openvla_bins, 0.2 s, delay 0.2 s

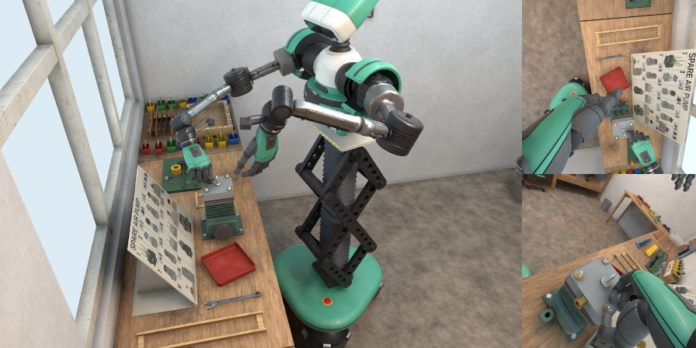R -193 26 1520, 5 83 55, 55 44 -71, 9, tips 18 30 107, 18 64 108, 6 43 74, -10 40 66, -22 39 59. L -54 -63 1178, -62 0 78, -27 -94 -22, 10, tips 69 -88 87, 29 -109 120, 5 -116 127, -18 -110 121, -41 -93 104. Base. Camera 1057, -4 -83 -56

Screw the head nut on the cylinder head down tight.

127 128 128 129 130 131 5 128 130 128 128 126 128 128 128 128 128 128 128 128 128 128 128 128 128 128 128 128 26 128 128 128 128 128 128 128 128 128 128 128 128 128 128 128 128 128 128
